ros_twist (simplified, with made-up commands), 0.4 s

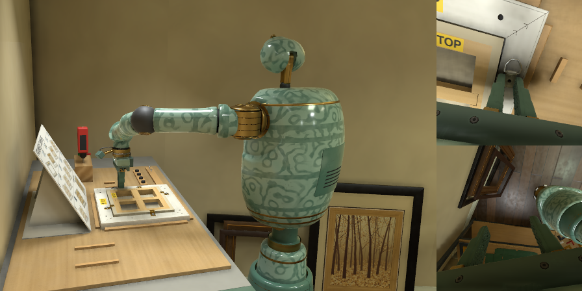R 366 -403 1043, 0 -1 -100, -99 17 0, 64. L 555 335 927, 0 0 -100, 88 -48 0, 15. Base. Camera -673 1286 1450, 61 -76 -22, -77 -63 5

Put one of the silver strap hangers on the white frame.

right_twist: {linear: {x: 0.000, y: 0.000, z: 0.000}, angular: {x: 0.00, y: 0.00, z: 0.00}}
right_gripper: {position: 0.064}
left_twist: {linear: {x: -0.001, y: 0.000, z: -0.004}, angular: {x: 0.00, y: 0.00, z: 0.00}}
left_gripper: {position: 0.030}
cmd_vel: {linear: {x: 0.000, y: 0.000}, angular: {z: 0.000}}
